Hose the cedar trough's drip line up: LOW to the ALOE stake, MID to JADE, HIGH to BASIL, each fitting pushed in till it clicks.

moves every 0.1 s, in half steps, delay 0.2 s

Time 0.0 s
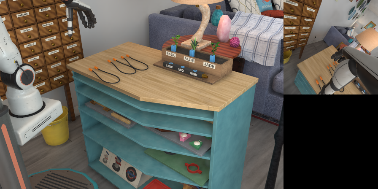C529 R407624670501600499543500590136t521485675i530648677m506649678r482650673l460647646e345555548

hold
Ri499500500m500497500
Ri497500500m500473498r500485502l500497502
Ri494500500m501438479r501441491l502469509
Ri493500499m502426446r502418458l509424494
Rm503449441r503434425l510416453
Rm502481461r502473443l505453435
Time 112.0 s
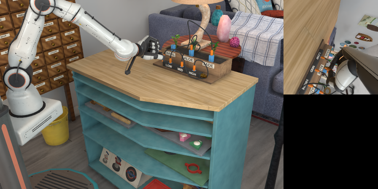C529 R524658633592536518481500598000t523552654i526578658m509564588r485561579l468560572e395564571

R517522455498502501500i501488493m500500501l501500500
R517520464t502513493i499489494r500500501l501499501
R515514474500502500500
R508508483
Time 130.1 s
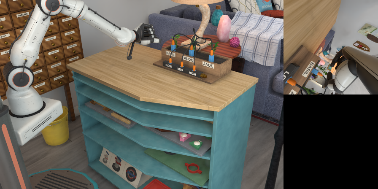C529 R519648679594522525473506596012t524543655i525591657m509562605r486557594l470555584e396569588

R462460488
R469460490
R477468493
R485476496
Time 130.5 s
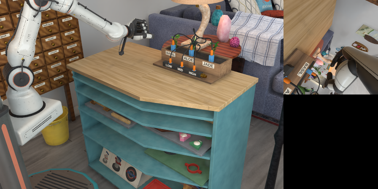C529 R510641677594522525473506596012t524543655i525591657m509562605r486557594l470555584e386562583

hold
hold
R499498498
hold
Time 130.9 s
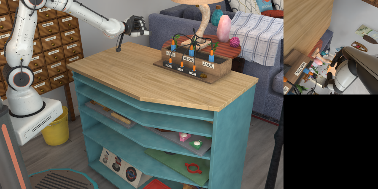C529 R507636677594523525473506596012t524543655i525591657m509562605r486557594l470555584e382560581

hold
hold
R499498498
hold
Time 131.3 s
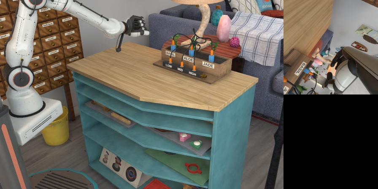C529 R507636677594523525473506596012t524543655i525591657m509562605r486557594l470555584e382560581

hold
R499498498
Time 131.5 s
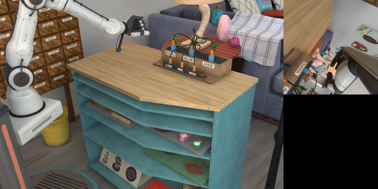C529 R507636676594523525473506596012t524543655i525591657m509562605r486557594l470555584e382560581

done
